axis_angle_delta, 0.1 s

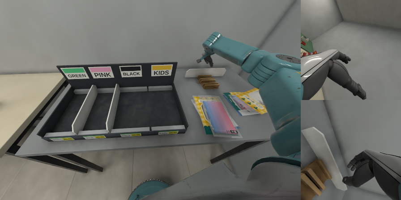R 634 -625 121, -17 -59 -79, 96 -28 0, 32, tips 15 23 125, 21 70 126, 4 70 126. L 207 298 660, 83 -50 24, -45 -86 -24, 96, tips 15 12 123, 21 -106 124, 4 -106 125. Base. Head -20 48. Camera 167 -27 459, 63 -23 -74, -34 -94 0

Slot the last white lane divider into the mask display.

right position: 0.0 0.0 -0.4; rotation: -0.31 -0.27 0.91 0.1; gripper: 2.3; thumb: 0.0 0.7 0.0; index: 0.0 -0.7 0.0; middle: 0.0 -0.6 0.0
left position: 0.0 0.0 0.0
base: 0.0 0.0 0.0
head: 0.1 0.1
